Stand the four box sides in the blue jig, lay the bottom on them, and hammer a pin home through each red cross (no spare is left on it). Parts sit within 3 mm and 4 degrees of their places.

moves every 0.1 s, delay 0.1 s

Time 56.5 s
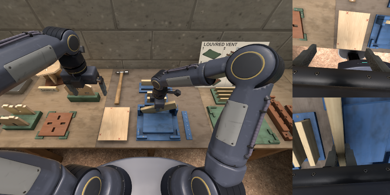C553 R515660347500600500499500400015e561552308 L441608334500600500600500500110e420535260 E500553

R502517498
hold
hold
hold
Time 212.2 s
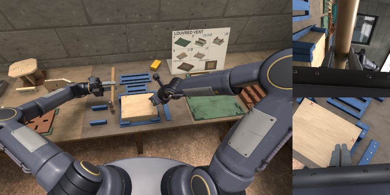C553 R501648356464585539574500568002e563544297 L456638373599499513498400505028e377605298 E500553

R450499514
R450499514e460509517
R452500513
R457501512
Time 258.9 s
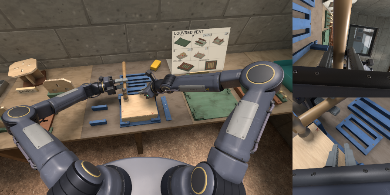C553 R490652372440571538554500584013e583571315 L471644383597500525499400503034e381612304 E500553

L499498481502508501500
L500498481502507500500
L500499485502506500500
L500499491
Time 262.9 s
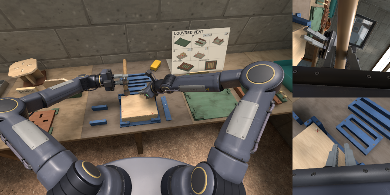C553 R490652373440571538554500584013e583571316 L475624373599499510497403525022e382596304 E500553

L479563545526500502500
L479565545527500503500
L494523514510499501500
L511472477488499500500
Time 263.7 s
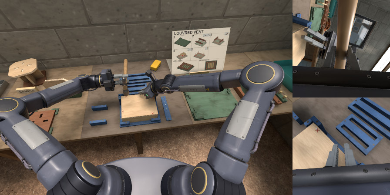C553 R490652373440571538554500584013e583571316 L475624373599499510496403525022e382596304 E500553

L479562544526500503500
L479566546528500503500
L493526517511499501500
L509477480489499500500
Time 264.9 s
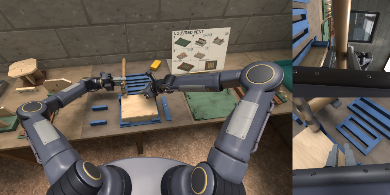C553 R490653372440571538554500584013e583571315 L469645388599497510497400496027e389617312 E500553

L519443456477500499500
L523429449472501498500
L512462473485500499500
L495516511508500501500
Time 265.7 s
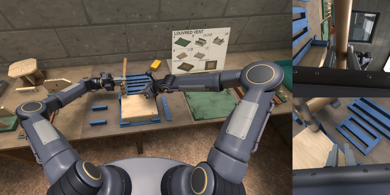C553 R490653372440571538554500584013e583571315 L469645387600497509497400496027e389617312 E500553

L518447459478500500500
L523429449472500498500
L513458471
L496512508506500501500
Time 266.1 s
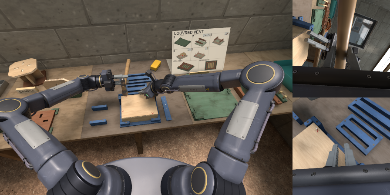C553 R490652373440571538554500584013e583571316 L476624373599499510496404526022e382596303 E500553

L482554538523500502500
L478569548529500502500
L488542529518499502500
L505490492496499500500e495496494
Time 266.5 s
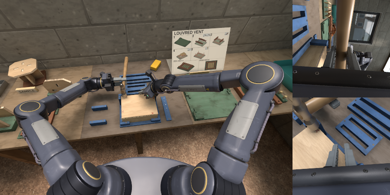C553 R490653372440571538554500584013e583571315 L469645387600497509497400497027e389616313 E500553

L517450462481500500500e480456475
L522430449473500498500e482437469
L515450465481500499500
L498506503504500501500
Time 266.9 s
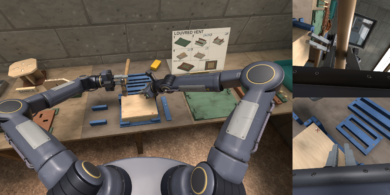C553 R490652372440571538554500584013e583571316 L475624373599499510496404526022e382597303 E500553

L484550536522500502500
L478568548528500502500
L486546532520500502500
L503495496498499500500
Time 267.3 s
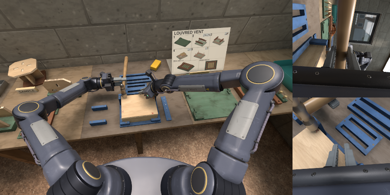C553 R490652372440571538554500584013e584571315 L469644387600497509497400497026e388617312 E500553

L516454465482499500500
L522430449474500498500
L516448463480500499500
L500502501502500500500
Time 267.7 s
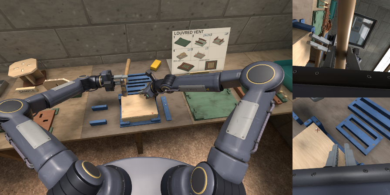C553 R490652372440571538554500584013e583571316 L475625373599499510496403525022e382597303 E500553

L485548534521500502500
L478569548528500502500
L485547533520500502500
L502495496498499500500
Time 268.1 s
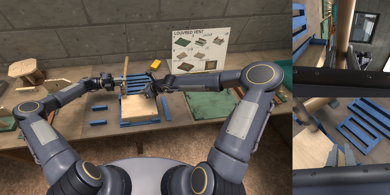C553 R490652372440571538554500584013e584571315 L469645387600497509497400497026e389617312 E500553

R501499498 L515454465482499500500
L523429449473500498500e479439467
L521436456475501498500e488445471
L512465475486501499500
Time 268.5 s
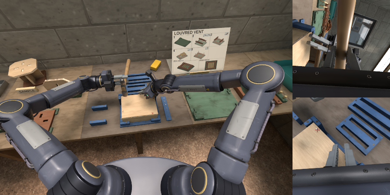C553 R490652372440571538554500584013e584571316 L476623372599499510496404528022e382596302 E500553

L504488491
L500497498
hold
hold
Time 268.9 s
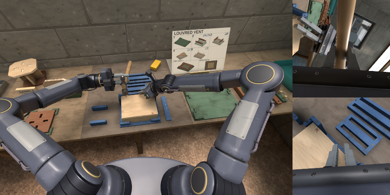C553 R490653372440571538554500584013e584571315 L477621370600499510496405532022e381594300 E500553

hold
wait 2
L507498500500493501500
L510504504502487502500
L497531521514490504500
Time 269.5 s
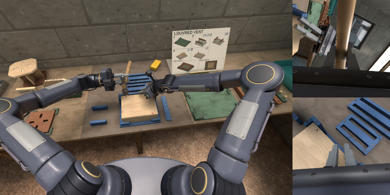C553 R490653372440571538554500584013e584571315 L478621370599500516495405531022e380594298 E500553

L479560542526497506500
L469578553531500507500
L482546530
L508481486492499499500
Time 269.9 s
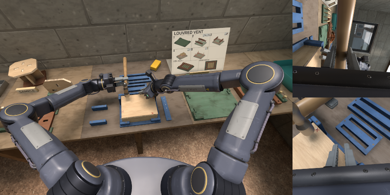C553 R490653372441571538554500584013e584571315 L470644387598499521499400497025e384615308 E500553

L526438455476499497500
L530430450473500495500
L508484487494500499500
L482543529519500504500
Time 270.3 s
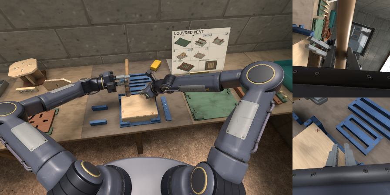C553 R490652373440571538554500584013e583571316 L479624373598501521495403525022e380597301 E500553

L468576553531500506500
L482546530518500504500
L508483487492499499500
L527438454476499496500
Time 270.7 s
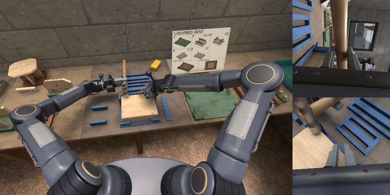C553 R490653372440571538554500584013e584571315 L470644387598499522500400499024e383611306 E500553

L530430450474500495500
L507484488495500500500
L482541529518501504500
L468576552531501506500
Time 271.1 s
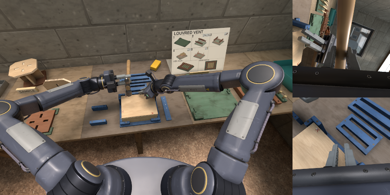C553 R490652373440571538554500584013e583571316 L476629377598501522497402517022e381604304 E500553

L482546530518500504500
L508483487493499499500
L526437455477499496500
L529431451473499494500e489445473
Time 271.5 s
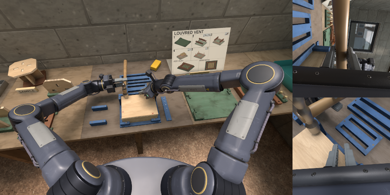C553 R490653372440571538554500584013e584571315 L473638381598500521499400507022e381604303 E500553

L508482487493500499500
L482542530519500504500
L468576553532500507500
L483545529517500504500
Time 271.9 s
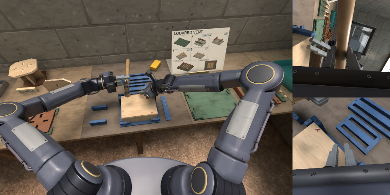C553 R490653373440571538554500584013e583571316 L473638382598500521499400505022e383613307 E500553

L508482486492499499500
L526439455476499496500
L529431451473500494500
L508483487494500499500
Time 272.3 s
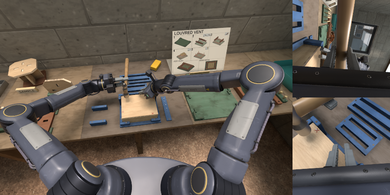C553 R490652372440571538554500584013e584571315 L477629376598500522496402519022e380598300 E500553

L482542530519500504500
L468576553531501507500
L483545529
L508483487493499499500
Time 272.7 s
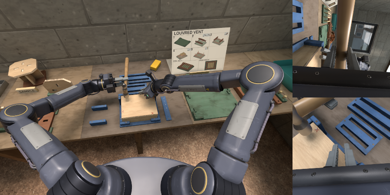C553 R490653372441571538554500584013e584571315 L470644387598499521500400496025e384615308 E500553

L526437455476499496500
L531424446470499494500
L520453466481500496500
L508481487493500498500
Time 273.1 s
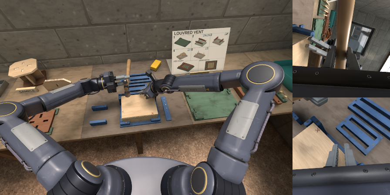C553 R490652372440571538554500584013e583571316 L479623372598501522495404528022e380594298 E500553

hold
L500498499
L501498498499500500500
L502499500499497499500
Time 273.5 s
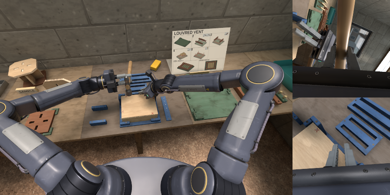C553 R490653372440571538554500584013e584571315 L480621370598501522494405530022e380593298 E500553

L501505506501493500500
L487532524513494503500
L472561543526498507500
L463578553532500509500
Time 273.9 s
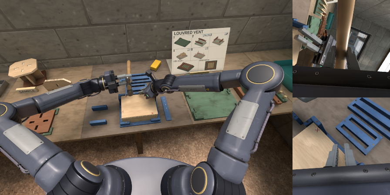C553 R490652373440571538554500584013e583571316 L476630378596500529495402517022e379606302 E500553

L482542527516500505500
L513476482489499498500
L533432452475499494500
L530437455476500493500
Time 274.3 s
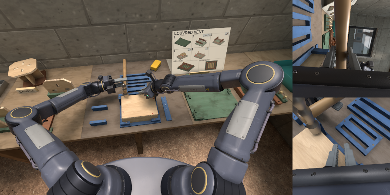C553 R490653372440571538554500584013e584571315 L474637382596500528497400509022e379604300 E500553

L503495495499500500500
L475552536522500507500
L465574551530500509500
L488528518511500503500e505529509
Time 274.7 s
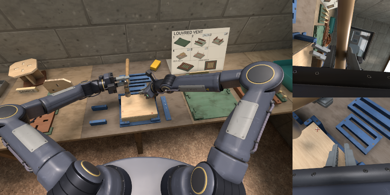C553 R490653373440571538554500584013e583571316 L472641384596500528499400502022e382614305 E500553

L518466475485499497500
L535426449472499492500
L527445461479500494500
L495511506504500502500
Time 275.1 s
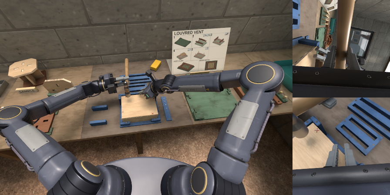C553 R490652372440571538554500584013e583571316 L478627375596500529493403521022e378600299 E500553

L471560542525500507500
L467570546528500508500
L493518510506499502500
L522457469482499496500
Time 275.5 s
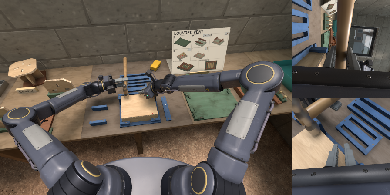C553 R490653372440571538554500584013e584571315 L470646388596499528500400496027e382616305 E500553

L538423446471500492500
L521458470484500496500
L490523514510500504500
L466569548528500508500
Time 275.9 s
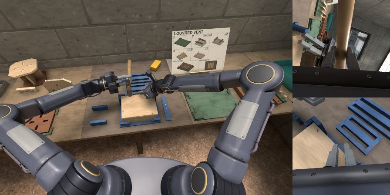C553 R490652373440571538554500584013e583571316 L478628376596500529494402521022e379604301 E500553

L471563541525500507500
L500501500500499500500
L525449464480499496500
L537425448472500492500
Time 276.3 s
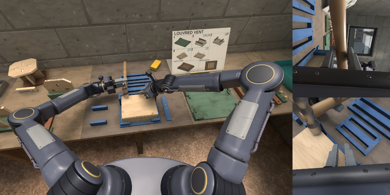C553 R490653372441571538554500584013e584571315 L473640384596499528498400505023e380608302 E500553

L515471478489500497500
L485532521514500504500
L464573551530500509500
L476553535521500507500
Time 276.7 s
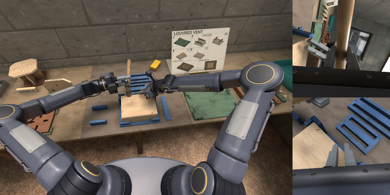C553 R490653373440571538554500584013e583571316 L474637382596500528497400508022e381613305 E500553

L506491493495499499500
L529441458477499495500
L534430451474500493500
L509482486494500499500
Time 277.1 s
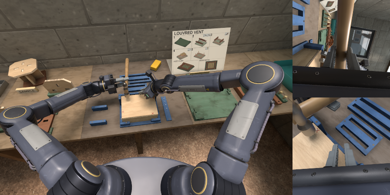C553 R490653372440571538554500584013e584571315 L478630377596500528494402519022e379600299 E500553

L479545530519500505500
L462578553531500509500
L482540526515499505500
L512476483490499498500e494482491
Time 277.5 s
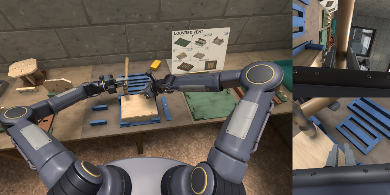C553 R490653372441571538554500584013e584571315 L470646388596499527500400497026e383616306 E500553

L532432453475499493500e487448477
L534427450472500492500e491444476
L521457469483500495500e497466486
hold
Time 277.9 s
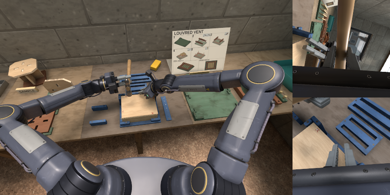C553 R490652372440571538554500584013e583571316 L481623372596500529492405529022e378597298 E500553

hold
hold
hold
L499498497499497500500
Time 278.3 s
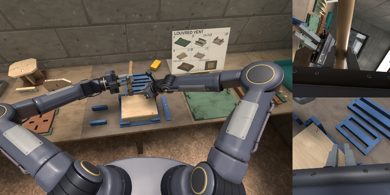C553 R490653372440571538554500584013e584571316 L481622372596500529491405530022e378597297 E500553

L495504500500494501500
L483531520512496505500
L470562542526499509500
L463580553532500512500
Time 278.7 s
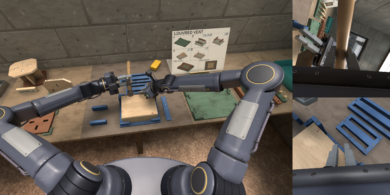C553 R490652373440571538554500584013e583571316 L476631378594501533495402517022e378609300 E500553

L486534521512499505500
L517468477485499496500
L537423447472500491500
L526448463
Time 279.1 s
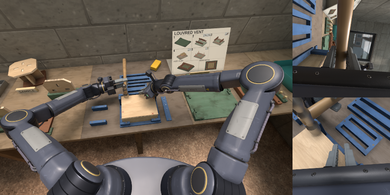C553 R490653372441571538554500584013e584571315 L475636380594500534495401514022e378604298 E500553

L494516508507500503500
L468566545527500509500
L470564542526500509500
L500502500500500500500
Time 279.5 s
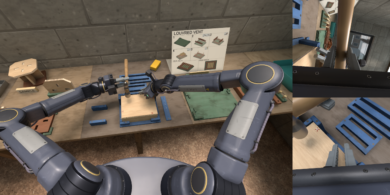C553 R490653372440571538554500584013e584571316 L471644386594500533500400501023e380617303 E500553

L528445461478499494500
L537426449473499491500
L510480485493499498500
L479544530518500507500
